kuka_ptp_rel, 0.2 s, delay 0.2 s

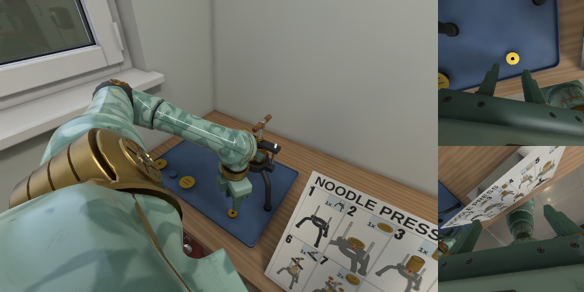R joints 121 8 -100 79 -98 108 -146, 457 2 1227, 0 0 -100, 0 -100 0, 110. L joints 30 82 -52 129 94 -90 66, 298 364 945, 0 0 -100, -13 -99 0, 40. Torso joints 409. Base. Camera 85 74 1456, 38 66 -64, 87 -50 0

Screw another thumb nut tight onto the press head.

R: PTP_REL {A1 -0.03, A2 -0.02, A3 -0.02, A4 -0.05, A5 0.00, A6 -0.01, A7 -0.04}
L: PTP_REL {A1 -0.09, A2 -0.18, A3 -0.06, A4 -0.22, A5 -0.09, A6 0.04, A7 0.23}
